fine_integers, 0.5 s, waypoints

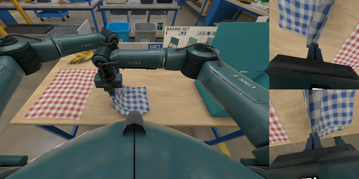R 402 112 134, 0 2 -100, 2 -100 -2, 4. L 547 103 133, -1 -1 -100, -3 100 -1, 2. Base. Head 0 52. Camera 105 0 543, 62 0 -78, 0 -100 0
40246,11183,13431,-31169,-268,-22,376,54678,10348,13275,441,-31318,167,227,0,0,0,-15,8991

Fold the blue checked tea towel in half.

40245,11681,13032,-31148,-293,-38,102,54675,10847,12875,458,-31342,150,0,-15,8,0,-43,8989
